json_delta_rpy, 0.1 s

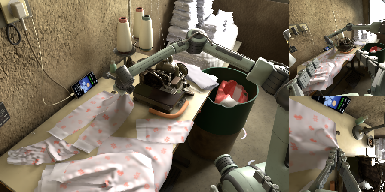R 637 -487 835, -3 -61 -79, -74 -52 42, 2. L 468 128 1018, 10 -99 -7, -99 -10 -6, 116. Camera 752 368 1536, -19 -74 -65, -97 24 1

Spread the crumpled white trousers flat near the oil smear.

{"right": {"position": {"x": -1.3, "y": -0.4, "z": -2.4}, "rotation": {"roll": 0.1, "pitch": -1.0, "yaw": -0.6}, "grip": 0.00}}
